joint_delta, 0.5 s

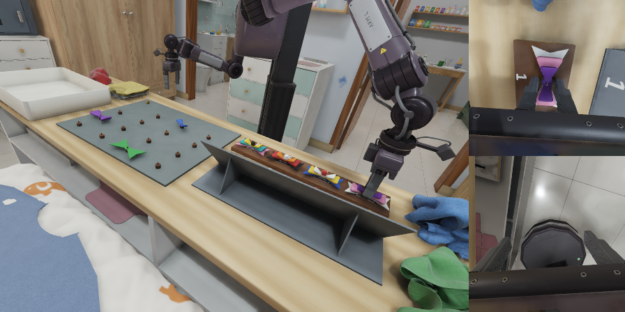R joints 5 0 -19 107 5 -112 29, 441 -110 806, 0 0 -100, -26 -96 0, 110. L joints 59 129 -144 64 -15 44 12, -213 709 828, -1 0 -100, 59 81 0, 25. Torso joints 697. Base. Camera 184 1130 1157, -9 -84 -53, -99 3 12

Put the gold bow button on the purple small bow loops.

L349570656699474429538500 B500500500
